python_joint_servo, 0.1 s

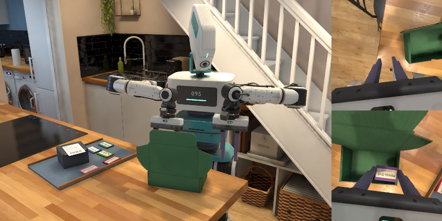R joints 107 21 -96 100 -89 85 -100, 480 -50 1029, 25 -1 -97, -3 -100 1, 75. L joints 105 44 -90 96 102 -99 54, 473 217 1061, 0 0 -100, 2 -100 0, 36. Torso joints 381. Base. Camera 1602 373 1608, -90 -33 -30, -34 94 -2
right.servo_j([1.866, 0.373, -1.682, 1.754, -1.550, 1.483, -1.739])
right.gripper.move(0.075)
left.servo_j([1.836, 0.764, -1.571, 1.674, 1.780, -1.732, 0.944])
left.gripper.move(0.036)
torso.move(0.381)
base.move(0.000, 0.000, 0.000)

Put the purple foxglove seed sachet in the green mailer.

right.servo_j([1.841, 0.209, -1.672, 1.621, -1.564, 1.469, -1.747])
right.gripper.move(0.073)
